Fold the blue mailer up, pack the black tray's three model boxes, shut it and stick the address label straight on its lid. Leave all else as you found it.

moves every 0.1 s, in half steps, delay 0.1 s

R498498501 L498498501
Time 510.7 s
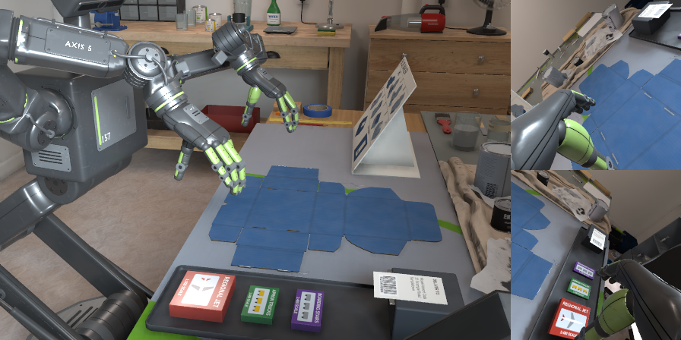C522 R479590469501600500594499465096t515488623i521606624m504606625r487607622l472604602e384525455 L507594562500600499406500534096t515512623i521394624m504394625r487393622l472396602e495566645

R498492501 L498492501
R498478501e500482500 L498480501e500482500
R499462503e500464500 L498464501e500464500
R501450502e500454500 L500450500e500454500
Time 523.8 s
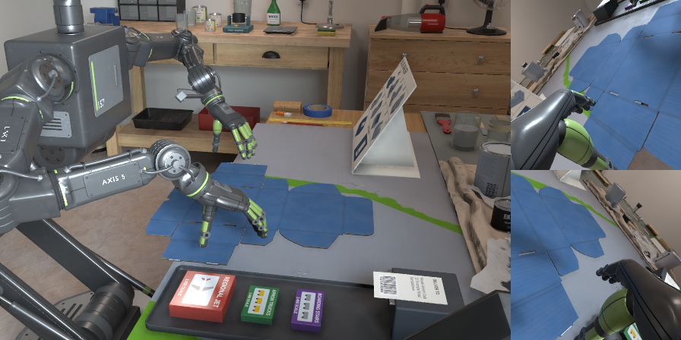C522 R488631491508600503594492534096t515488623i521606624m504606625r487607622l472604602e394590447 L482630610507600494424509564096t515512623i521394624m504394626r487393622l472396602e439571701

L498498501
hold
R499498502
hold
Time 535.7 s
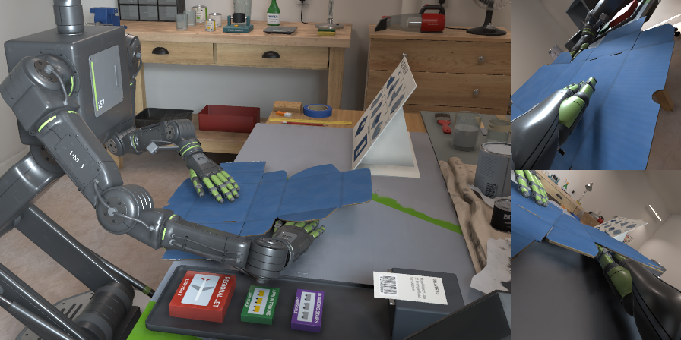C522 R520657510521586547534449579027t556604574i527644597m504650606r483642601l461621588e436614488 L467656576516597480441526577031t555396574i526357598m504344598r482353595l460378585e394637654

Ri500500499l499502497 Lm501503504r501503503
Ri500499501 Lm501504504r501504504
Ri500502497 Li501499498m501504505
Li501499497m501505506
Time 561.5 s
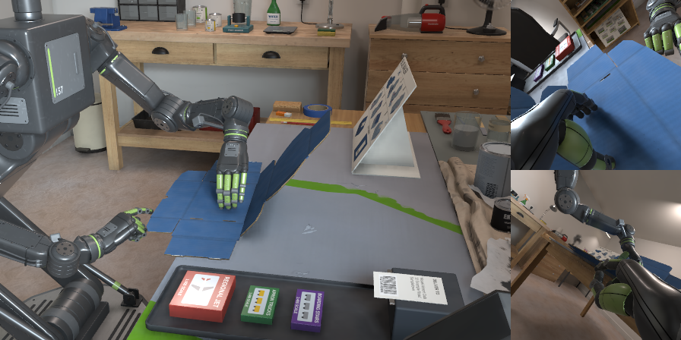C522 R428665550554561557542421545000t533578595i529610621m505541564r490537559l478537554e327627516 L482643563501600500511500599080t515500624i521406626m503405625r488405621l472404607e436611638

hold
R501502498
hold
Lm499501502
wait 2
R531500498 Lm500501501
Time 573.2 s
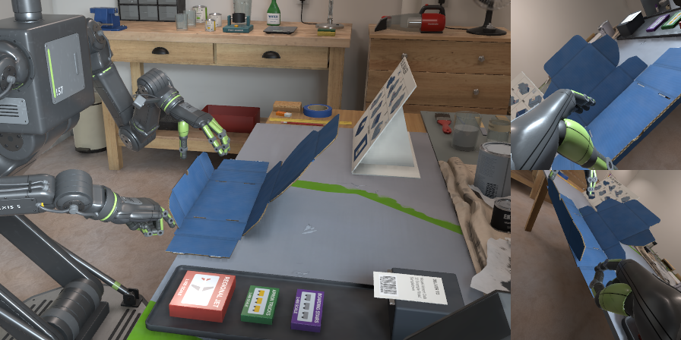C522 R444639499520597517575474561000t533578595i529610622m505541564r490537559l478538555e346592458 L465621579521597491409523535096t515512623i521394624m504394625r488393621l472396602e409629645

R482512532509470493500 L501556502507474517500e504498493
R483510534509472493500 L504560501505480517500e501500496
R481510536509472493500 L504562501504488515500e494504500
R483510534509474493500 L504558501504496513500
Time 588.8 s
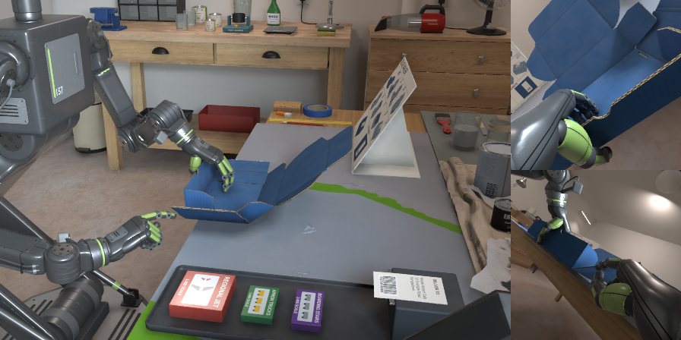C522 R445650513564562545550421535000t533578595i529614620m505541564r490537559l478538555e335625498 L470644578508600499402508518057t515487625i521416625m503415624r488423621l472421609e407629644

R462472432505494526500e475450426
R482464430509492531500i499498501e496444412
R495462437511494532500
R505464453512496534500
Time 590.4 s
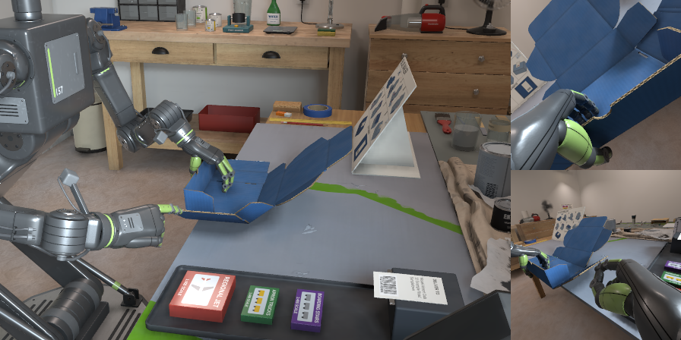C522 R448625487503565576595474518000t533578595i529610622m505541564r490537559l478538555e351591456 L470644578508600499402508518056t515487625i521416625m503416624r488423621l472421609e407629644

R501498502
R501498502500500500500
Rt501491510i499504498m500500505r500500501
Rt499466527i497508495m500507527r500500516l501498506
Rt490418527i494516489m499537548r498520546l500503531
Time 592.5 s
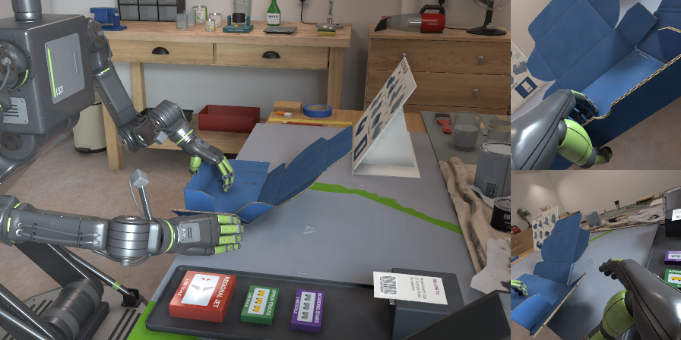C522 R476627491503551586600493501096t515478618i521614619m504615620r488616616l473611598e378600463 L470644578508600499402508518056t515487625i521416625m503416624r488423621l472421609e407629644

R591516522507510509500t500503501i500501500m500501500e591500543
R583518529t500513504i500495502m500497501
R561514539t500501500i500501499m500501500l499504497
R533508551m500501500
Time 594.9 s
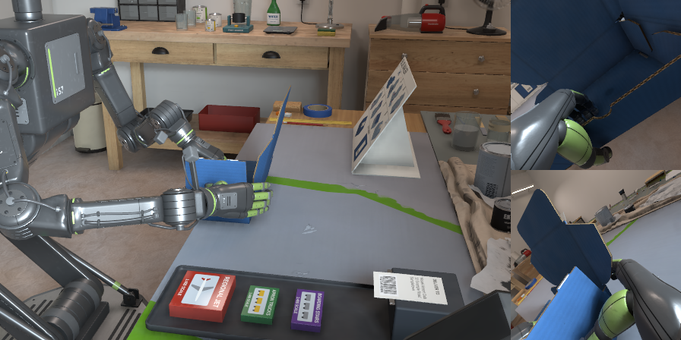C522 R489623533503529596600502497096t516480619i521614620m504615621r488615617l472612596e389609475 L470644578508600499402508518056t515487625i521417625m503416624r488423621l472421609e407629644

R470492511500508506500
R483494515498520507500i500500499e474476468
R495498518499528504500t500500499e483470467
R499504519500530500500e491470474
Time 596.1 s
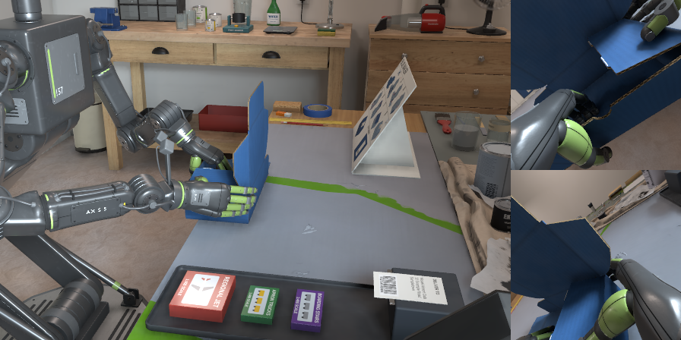C522 R483626539530528591594508466096t519481619i521614619m504613621r488612619l472608600e378607469 L470644578508600499402508518056t515487625i521417625m503416624r488423621l472421609e407630644

R501508504498502501500t496508502i500496502m500498501l500499501
hold
Rt496503501i500499501r499497501
Rt496499500l500499501
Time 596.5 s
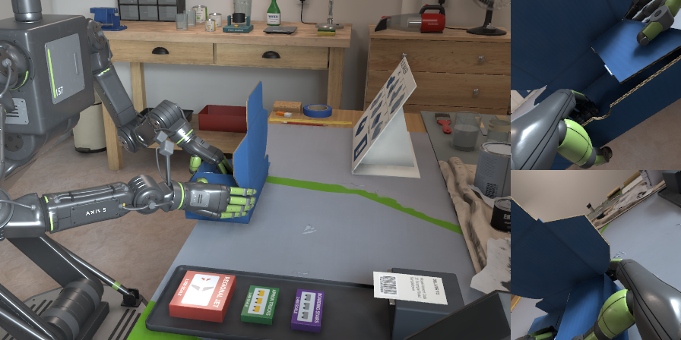C522 R483626539531528591593508465096t519487621i521612620m504611622r489612619l471607601e378609470 L470644578508600499402508518056t515487625i521417625m503416624r488423621l472421609e407630644

Rt496498499r499498501
Rt496498499i500500501
Rt496497499i500501500m500501500
Rr499498501
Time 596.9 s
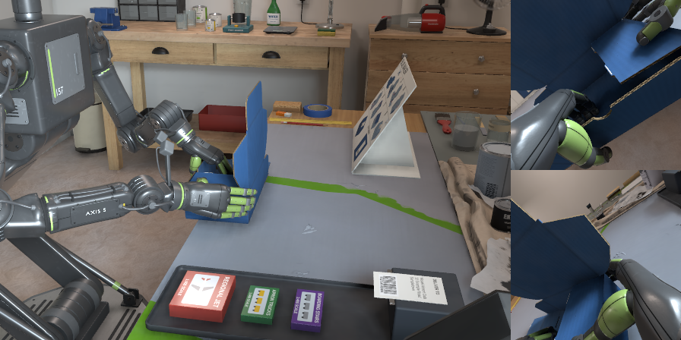C522 R483626539532528591593508465096t519486621i521613620m504611622r488612620l472606601e378609470 L470644578508600499402508518056t515487625i521417625m503416624r488423621l472421609e407630644

Rt496497499
Rt496497499r500497501 L498506501
L498502501
L500496500
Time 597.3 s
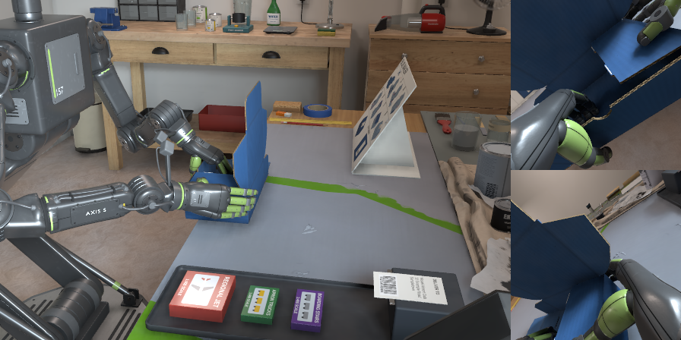C522 R483626539532528591593508465096t519484620i521615619m504612622r488611620l472606601e377609470 L470644578508600499402508518056t515487625i521417625m503416625r488423621l472421609e408630644

Rt496498499 L500490500
L502484499t500502500i500499501m501499501r499497500l500497501e519490501
L500476500t500505500i500496501m501496501r499492500l500493501e524488506
L499468502500504500500t500509500i500492500m500492500r500487500l500488499
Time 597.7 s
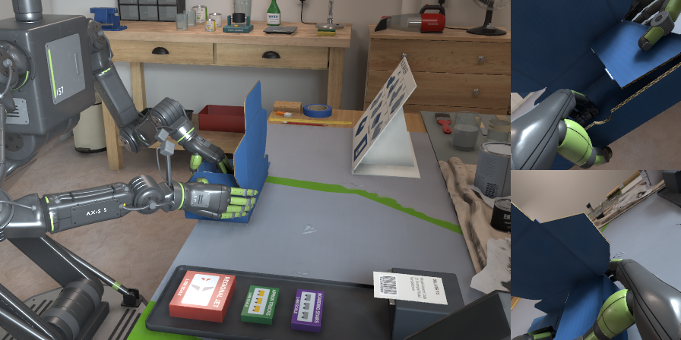C522 R483626539532528591593508465096t520482620i521614619m504612622r488610620l472606601e377609470 L471642578506600499402506518055t515488625i521418625m504418625r488423621l472420609e410629643

L496460501498508499500t500508500l501493499
L496444501497520497500r500494500
L496428499498530492500l500498500
L498424499498536492500
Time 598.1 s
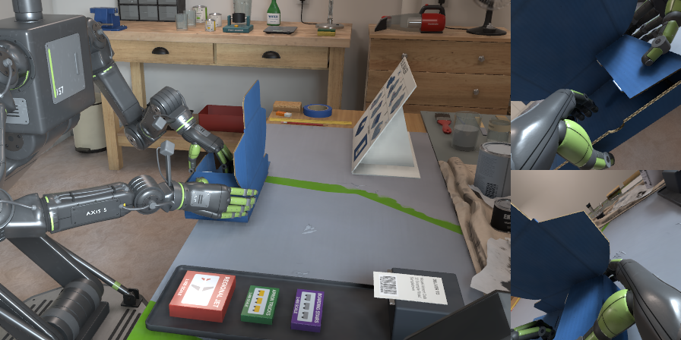C522 R483626539531528591593508465096t520481619i521614619m504612622r488610620l471606601e377609470 L470634578507600498404507526071t515496625i521410626m504410625r488410621l473410609e414626644

L499428496498538492500t500501500r500501500
L503442487498538494500t500495500i500503500m500502500
L504458478499538498500t500496500m500503500r500503500l500501500
L508474469501538502500i500503500
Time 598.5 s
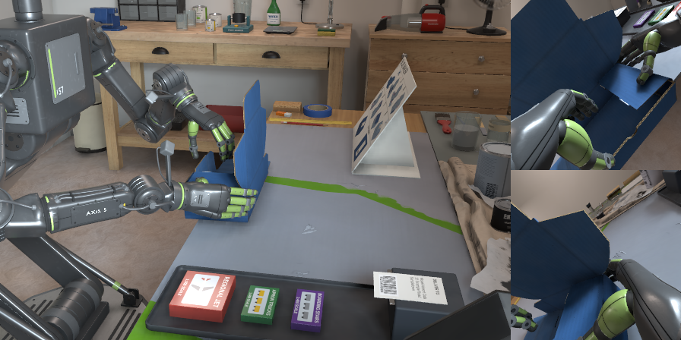C522 R483626539531528591593508465096t520481619i521614619m504612622r488610620l472606601e377609470 L470619576512599494415513551071t515497625i521410625m504410625r487410621l472410609e422622646

L511484464501538502500t500492500i500505500m500503500r500504500l500502500
L510488462502538501500t500497500i500503500m500503500
L508488460502538501500t500492500i500505500m500503500r500504500l499500499
L510488460502538501500t500500499i500502500m500503500l499498499
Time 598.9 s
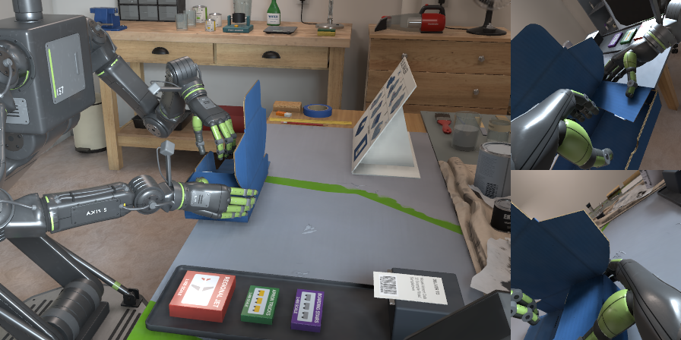C522 R483626539531528591593508465096t520481619i521614619m504612622r488609620l472606601e377609470 L473615568508599493433511573059t515489625i521416625m504414625r487414621l474416611e429617644

L510488462502538501500t500492499i500505500r500504500l499500498
L510488462502538501500t500501500i500501500m500503500l499496498e535466484
L508490462502538501500t500493500i500504500r500503500l499501498e541456491
L508494462503536503500t500501500i500501500m500503500e540454493
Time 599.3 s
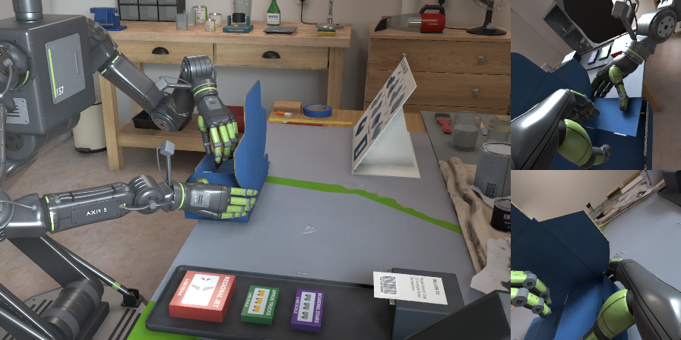C522 R483626539531528591593508465096t520481619i521614619m504612622r488609620l472606601e377609470 L475613559505600493456508590051t515485624i521420625m504417625r487418621l473417610e437610639

L507498465503536503500t500495500i500503500m500501500r500502500l500504500e537454490
L507502465502538501500t500502500i500501500m500503500r500502500l500502500e530462479
L507506465504538499500t500501500m501500500r500502500l500502500
L505510465504536501500m500503500
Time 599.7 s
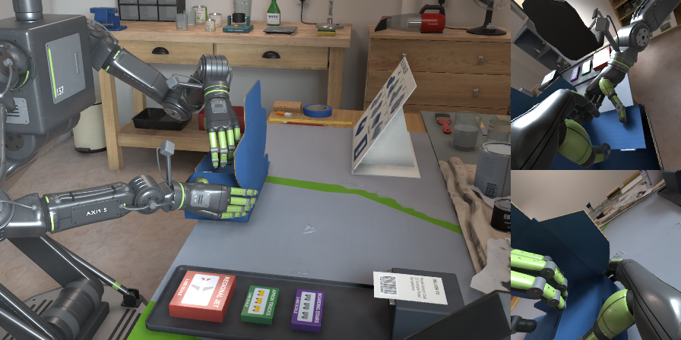C522 R483626539531528591593508465096t520481619i521614619m504612622r488609621l472606601e377609470 L477612551501600495483505598046t515482624i521422625m504420625r487421621l472419609e445600636

L505510465504538501500m500500501r500502500l500501500
L505512465504538499500t500495500i500503500m500501500
L504516470504534499500t500499500i500501500
L501526483502520499500t500494499i500504499m500503499
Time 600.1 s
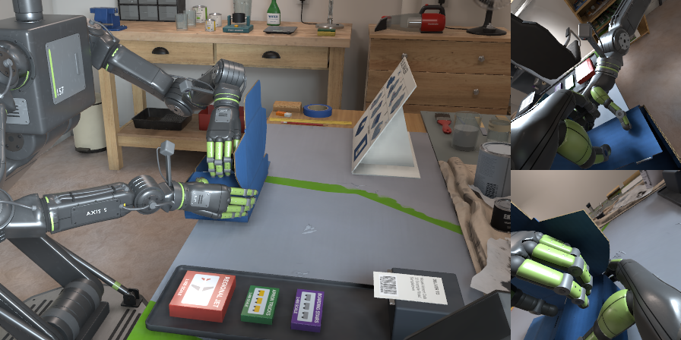C522 R483626539531528591593508465096t520481619i521614619m504612622r488609621l472606601e377609470 L478615543500600499511501599046t515483624i521423626m504421626r487423622l472420609e448595626

L499532496500508500500t500501500i501500500m500502500
L499524504i500499500
hold
hold
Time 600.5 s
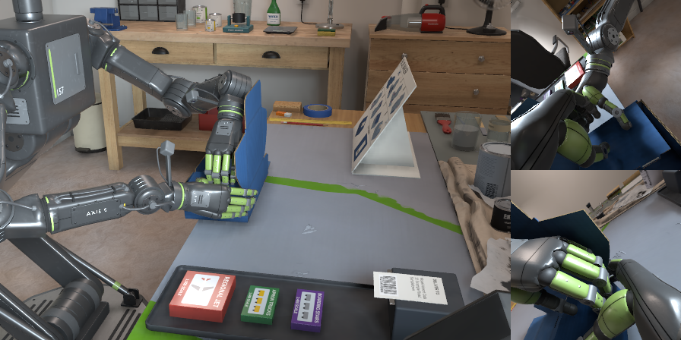C522 R483626539531528591593508465096t519481619i521614619m504612622r488609621l472606601e377609470 L478621540500600500521500598043t515482624i521424625m504424625r487423622l472421609e447595623

hold
L499516502
L499532502
L499540502
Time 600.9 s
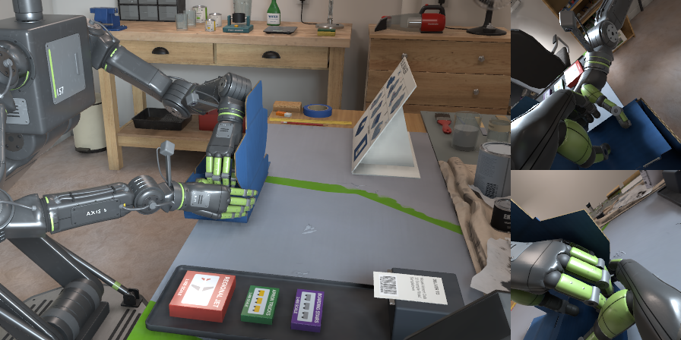C522 R483627539531529590593508465096t517481619i521614619m504612622r488609621l471606601e377609470 L479625540500600500521500598044t515482624i521424625m504424625r487423622l472421609e446596623

L499540502
Rt499498499m500503498r500506496l501505496 L499542502t500501500
L497542503
Rm500502499l500505496 L498542501
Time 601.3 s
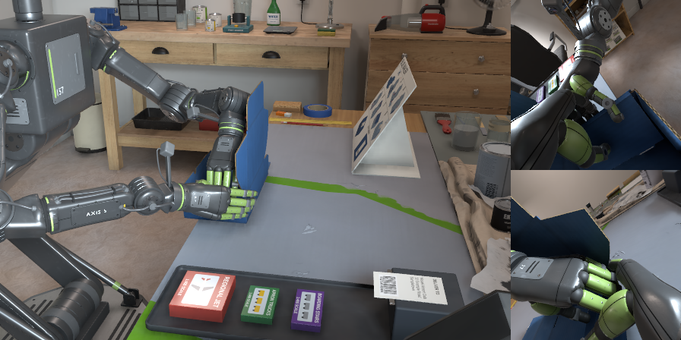C522 R483627539531529590593508465096t515480619i521614619m504613621r488612619l472608599e377609470 L479632541500600500521500598044t515483624i521424625m504424625r487423622l472421609e445599623

L498540501r500504500l500504500
L498524499500502500500t501492500i500504500m500502500r500506500l500506500
Ri501499500 L498506499
L498498499500504500500t500492499r500503500l500503500
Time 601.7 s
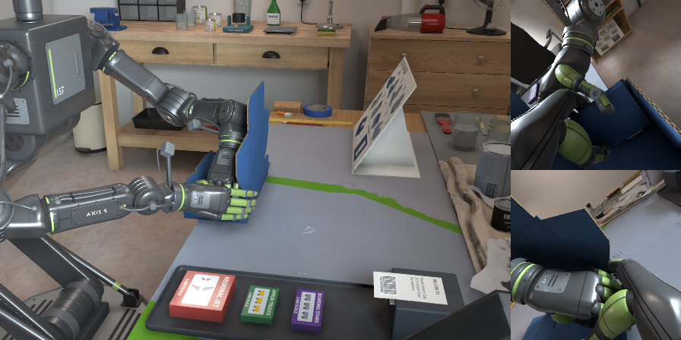C522 R483627539531529590593508465096t515479618i521614619m504615621r488615617l472612597e377609470 L479639540500600501521500598041t515481624i521426625m504425625r487428622l472425609e443601623

L498498499t500493499i500503500m500503500r500503500l500504500
L497496497498504499500r500503500
Lt500493499i500504499m500503499r500503500
L499496496t500491498i500505499m500503499r500503500l500502500
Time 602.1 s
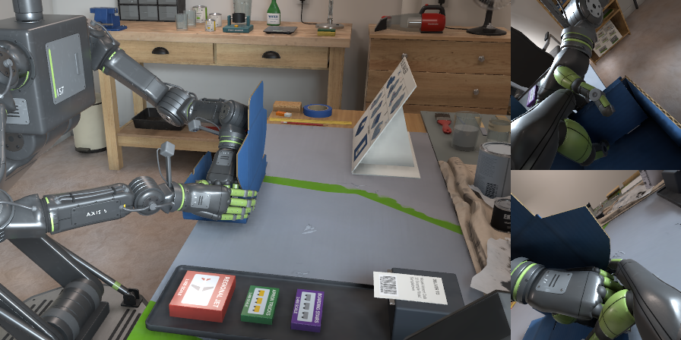C522 R483627539532529590593508465096t515479618i521614619m504615621r488615617l472612597e377609470 L478639540500600500524500597034t516477624i521428625m504428625r487431622l472429609e443601622

L499498496500500500500t500491498i500505499m500503499
Ri500500501 L497498497t500491498i500505499m500503500l500502500
L498498499t500492499i500506499m500503500r500502500
Rt501500500 L498496499t500491498i500506499l501502500
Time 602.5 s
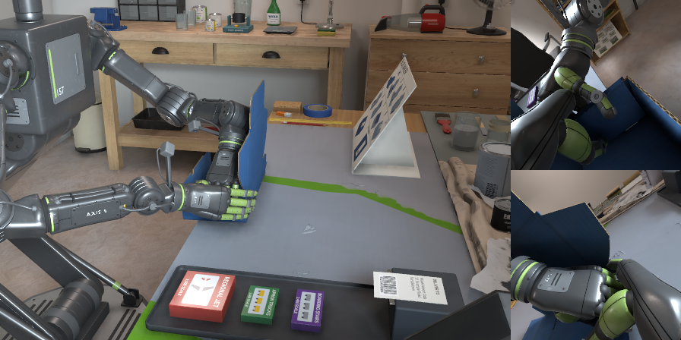C522 R483627539531529590593508465096t515479618i521614620m504615621r488615617l472612597e377609470 L478639539500600500524500597025t516471623i521432625m504432624r487434622l472431609e443601621

L498496499t501491498i500507499m500503500r500502500l501502500
L497498497t501490498i500508499m500503500r500502500l500503500
Lt501489497i500508498m500503499r500502500
Ri500499500 Lt501486496i499509498m500504499r500503500l500502500
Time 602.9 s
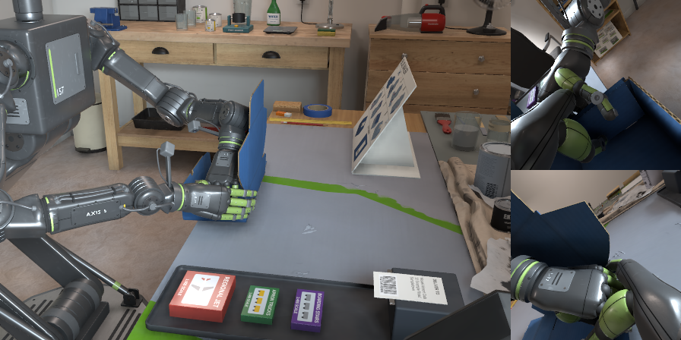C522 R483627539531529590593508465096t515480618i521614620m504615621r488615617l472612597e377609470 L478639538500600500524500597020t516470623i521434625m504434625r487436622l472434609e443600620

Rt500501500 Lt501484495i499510497m500504499l500502500
Lt501483495i499511497m500504499r500503499
Lt502482495m500505499r500504499
Lt502481494i500512497l500501500
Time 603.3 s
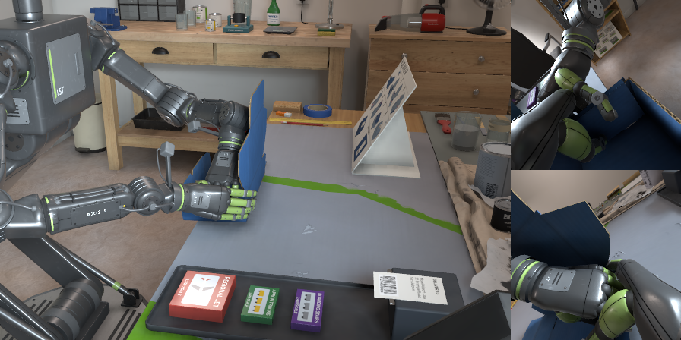C522 R483627539531529590593508465096t515481618i521613620m504615621r488615617l472612597e377609470 L478639538500600500524500597018t515469623i520435625m504435624r487437622l472436609e443600620

Rt500499500 Lt502480493i500513496m500506498
Lt502479493i500514496m500507498r501504499l500502500
Ri500500499 Lt502478492i499515496
Lt502478492i499515495m500506498r501504499
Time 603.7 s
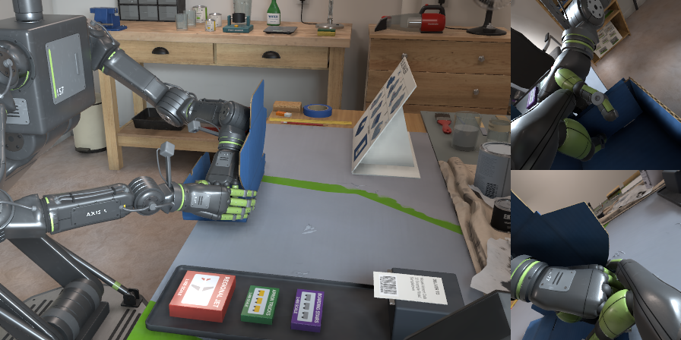C522 R483627539531529590593508465096t515480618i521613620m504615621r488615617l472612597e377609470 L478639538500600500524500597013t516466623i521437625m504438624r488439622l472438609e443600620

Ri500501500 Lt502478492i499516495m500507498r500504499l500502500
Lt503479491i500516494m500507497r500504499
Lt502485494i500514495m500505498l501502500
Lm501505498l501502500
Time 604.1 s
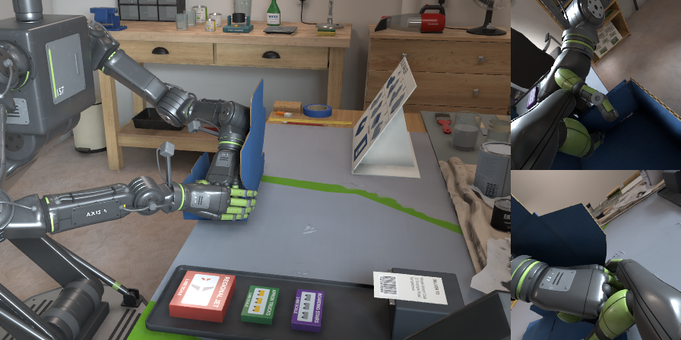C522 R483627539532529590593508465096t515479618i521614620m504615621r488615617l472612597e377609470 L478639538500600499524501597004t516460622i521440624m504441624r488443621l472440609e443600620

Lt502484494i499515495
Lt502482493m500505499l500502500
Lt501489496i500509497m500503499r500501500l500501500
Lt500498499i501501499m500501499r500501500l500499500
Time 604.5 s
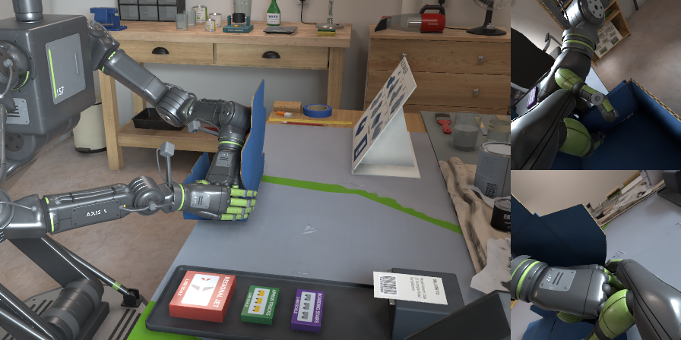C522 R483627539532529590593508465096t515480618i521614620m504615621r488615617l472612597e377609470 L478639538500600500524501597004t516460622i520441625m504442624r488443621l473442609e443600620

Lt500502500i500498500m500498500r500498500l500497500
Lt500504500i500496500m500496500r500496500l500495500
Lt500508500i500493500m500493500r500491500l499489500
Lt499510501i500492500m500493500r500491500l500491500
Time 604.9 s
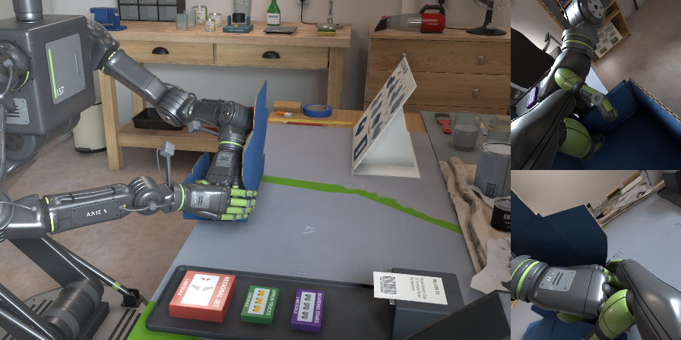C522 R483627539532529590593508465096t515480618i521614620m504615621r488615617l472612597e377609470 L478639538500600500524500597011t516464623i521437625m504438624r488440621l473438609e443600620

Li500492500m500495501l500493500
Lt500505501i500494500
Lr500499501
Rt500501500i500499500 Lt500502501i501498501
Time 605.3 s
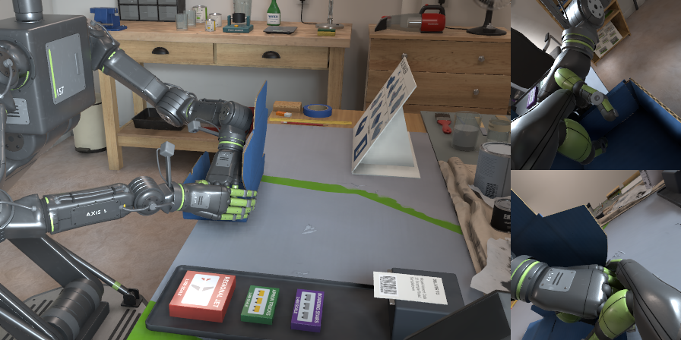C522 R483627539532529590593508465096t515480618i521614620m504615621r488615617l472612597e377609470 L478639538500600500524500597028t515473624i521428625m504432625r488432621l472430609e443600620

Lr500499500
hold
Li500501500
Li500502500
Rt499499500
Li499502500
Ri500501499
hold
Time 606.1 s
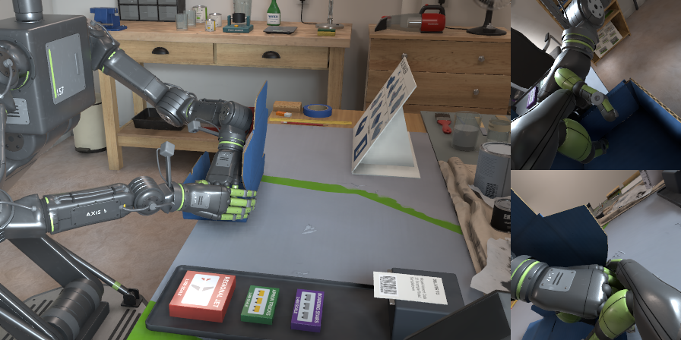C522 R483627539532529590593508465096t515480618i521613620m504615621r488615617l472612597e377609470 L478639538500600500524500597029t515475625i521430626m504432625r488431621l472429609e443600620

Rt501500500
R500496500 L498486501t500503500i500497500m500496501r500497500l500497500
R502490491i500500501 L498462501i500496500
R500484477 L499440502t500505500i500493500m500494500r500495500l500494500
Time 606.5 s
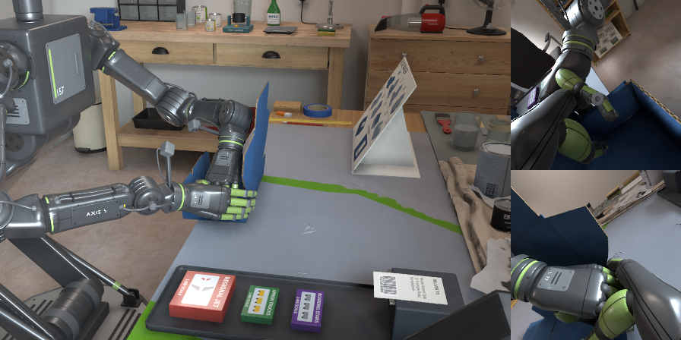C522 R483627538531529590593508465096t516479618i521614619m504615621r488615617l472612597e377609470 L478637538500600500524500597032t515476625i520429626m504430626r488429621l472428609e443600620

R496482457 L499430502i501494500
R493484446 L499438502t500505499i501493499m500495499r500495500l500495500
R492488450 L497458505t500504500i501495499m500497500
R493494458e498452471 L498472509500498500500i500501500
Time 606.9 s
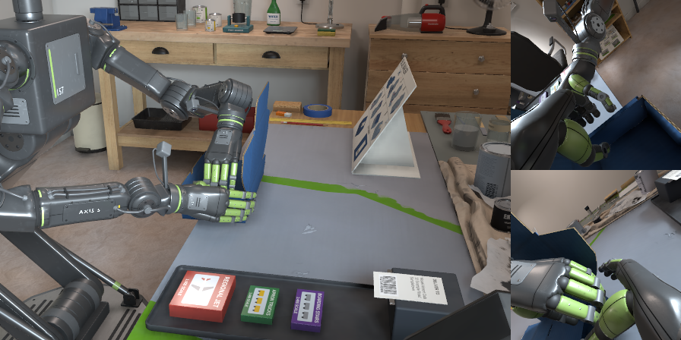C522 R483624529532529590593508465096t516480618i521614620m504615621r488615617l472612597e377600463 L478624538500600500524500597044t515482624i521421625m504424625r488424621l472422609e446596620

R495494466t499500500e485488490 L499478513
R493492469 L501478510498498501500
R491490469 L498480509
R487488462498498499500t500501500i500499500 L498476530496492499500i500501500
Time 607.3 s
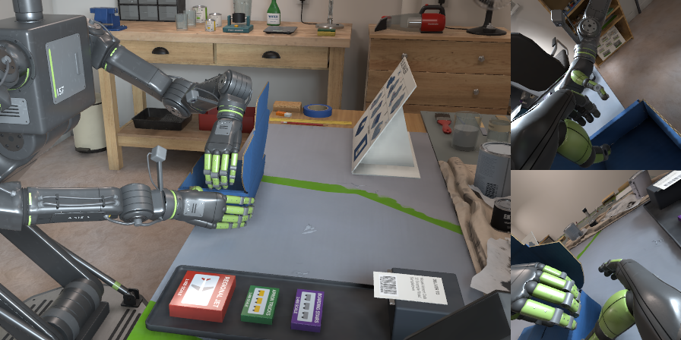C522 R481623520532529590593508465096t515479618i521614620m504615621r488615617l472612597e373595459 L478619539500600499523501597046t515484625i521423625m504423625r488423621l472421609e447594622

R484486450493496498500 L499472569492484500500
R479482456486492496500t500503501i500497501m500499500r500499501l500499501 L498472598488478501500
R476478480477488492500t500507503i500495502m500498501 L499472606486474502500
R475478499471486492500t500502500i500499500m500499500r500498502l500498502 L499472606486474502500
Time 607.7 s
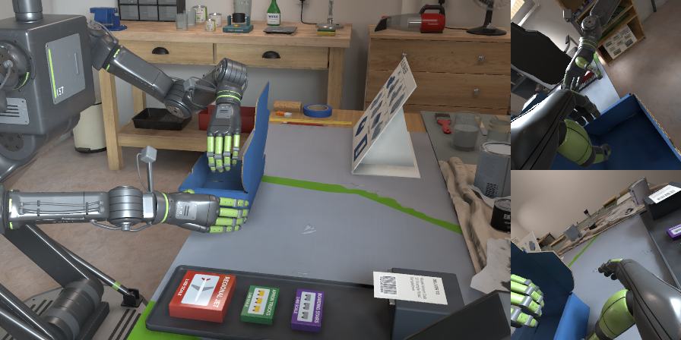C522 R478621511529535589595503468096t515482619i521612620m504614621r488614617l472611597e368595458 L478614554501600492510508599045t515484625i521423625m504423625r488423621l472421609e446598635

R475480507469484492500t500510503i500495502m500496501 L498474602488476503500
R475478507467484493500t500499499i500502499m500499500r500498501l500498502 L498480602488476501500
R474478509466484491500t500510503i500496502m500497501 L498486604488478501500
R474476509468484490500t500495500i500503499m500502500r500498501l500498501 L501494606489480499500
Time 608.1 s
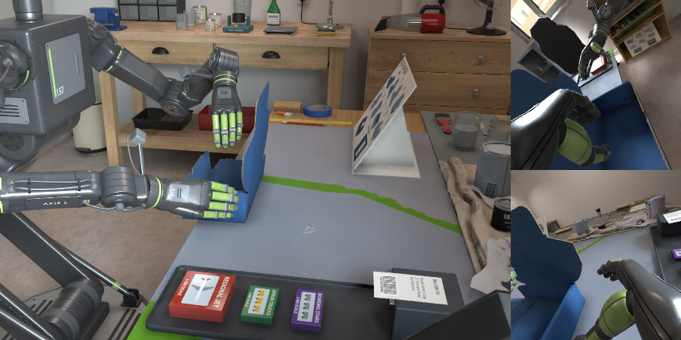C522 R473617512522555581598491480096t515487621i521609621m504611621r488612619l472609599e367587454 L478609576503598482491518598045t515484625i521423625m504423625r488423621l472421609e439604656

R472478510469484492500t500504502i500497501m500499501 L503502607489480499500
R474478509469484492500t500494499i500500501m500498502r500498501l500498501 L503506607489478499500
R474478511469484492500t500503501i500499501m500499501 L503506607489478499500
R472480512467484493500t500514503i500494502m500496501r499497501l500498502 L499514602489482499500
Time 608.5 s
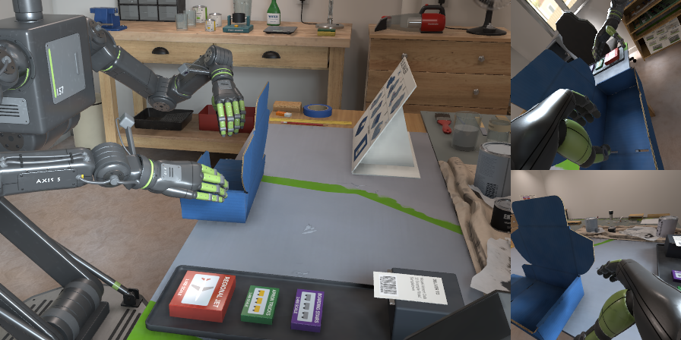C522 R467613513517571568598482495096t515487622i521608622m504610623r488610620l472607600e365580451 L479610599507597475476526594045t515484625i521423625m504423625r488423621l472421609e426606675

R474480509466484491500t500502500i500499500m500499500l500499501 L497526594491486498500
R476482517469486492500t500506501i500496501m500497500r500498501l500498501 L492544583493490498500
R478486527469488492500t500495500i500501501m500498502 L489564572493496498500
R485492544467492493500t500510503i500494503m500495502 L489560551
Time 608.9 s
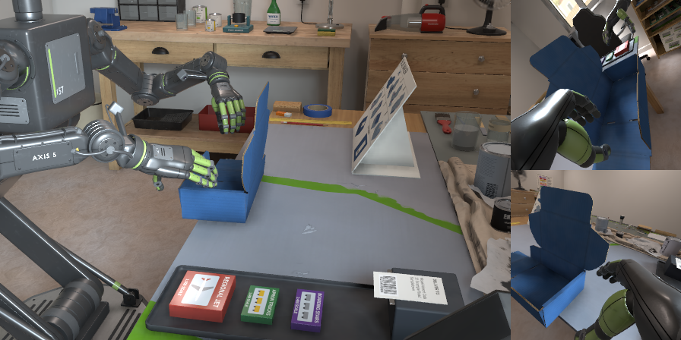C522 R461610516515585551597477511096t515495624i521605624m504607623r487607621l472603603e365575450 L478617618511594469468533589045t515484625i521423625m504423625r488423621l472421609e409606689

R493498558465498495500t501525503i500487503m500492502e550534515 L495532526498500501500
R501502570465504495500t500493498i501501499m500501500
R504506580463508494500
R505508584462508492500 L499498498
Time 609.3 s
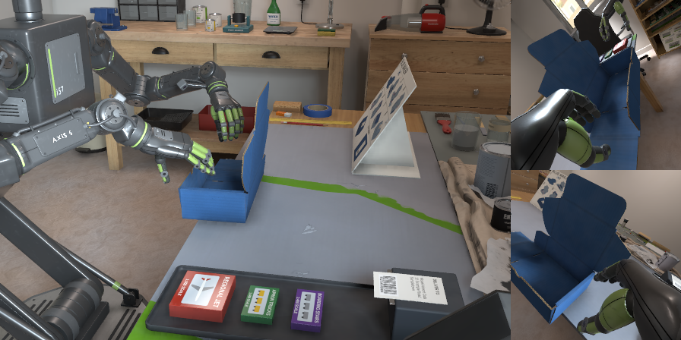C522 R460611528518594527596476517085t515500626i521597627m504604625r488607621l473601604e374582453 L477623623512594468468534588045t515484625i521423625m504423625r488423621l472421609e402607691

R507506583464508491500i500507498
R504504565473508493500
R500500531487504497500
hold
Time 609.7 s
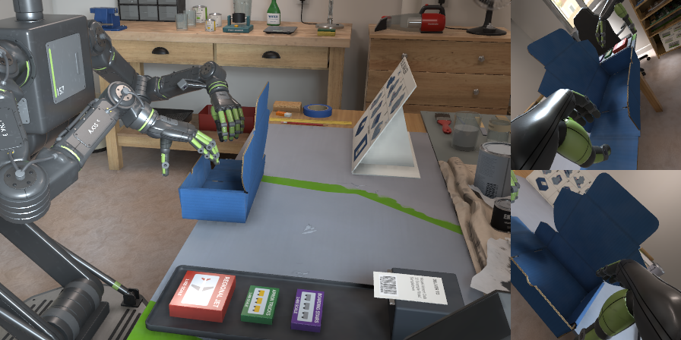C522 R462612543524597505595475517096t515488623i521605624m504606625r488607621l473601604e396597468 L477624623511594468468534588045t515484625i521423625m504423625r488423621l472421609e402607691

R497500497
hold
hold
hold
R497500497
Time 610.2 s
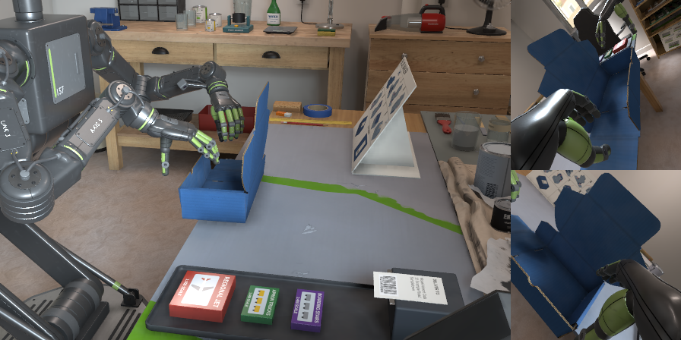C522 R462612543524597505595476517096t515488623i521606624m504606625r488607621l473601604e397597470 L477623623512594468468534588045t515484625i521423625m504423625r488423621l472421609e402607691

hold
hold
hold
Lt505498500i500496500m500499500
Lt530482498i501481499m500487502r500495501l500499500
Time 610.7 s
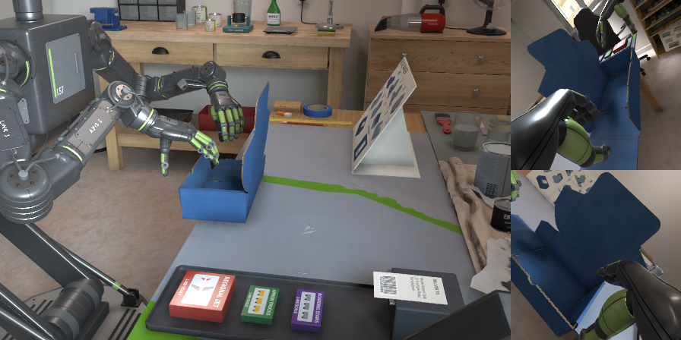C522 R461613543524597505595476517096t515488623i521606624m504606625r488607621l472602604e397597469 L477623623512594468468534588045t515484625i521423625m504423625r488423621l472421609e402607691

Lt549461485i503459491m500461500r499480501l497491499
Lt546442468i505444476m500441488r497457494l492475492
Lt518436456i504456474m500443476r496446480l491468485
Lt493450464i502478483m500465478r496458477l492471481
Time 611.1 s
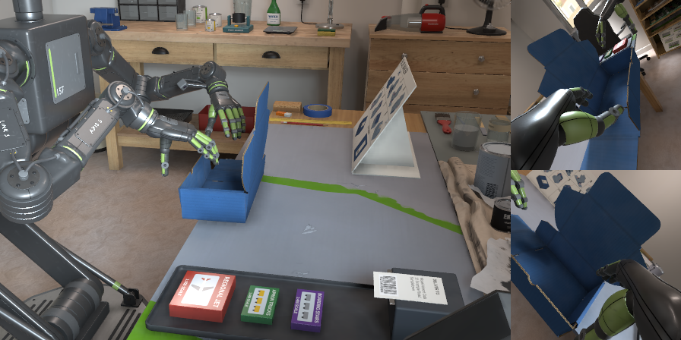C522 R461613543524597505596476517096t515488623i521606624m504606625r488607621l472602604e397597469 L477623623512594468468534588046t573425595i526364605m504362616r485378616l465397602e402607691

Lt485472479i501492492l496481484
Lt492492496i501499498m501498498l498491491
Lt497504506i501507507m501526517r500508507l499499498
Lt492511514i502517515m501581517r503555522l502523515
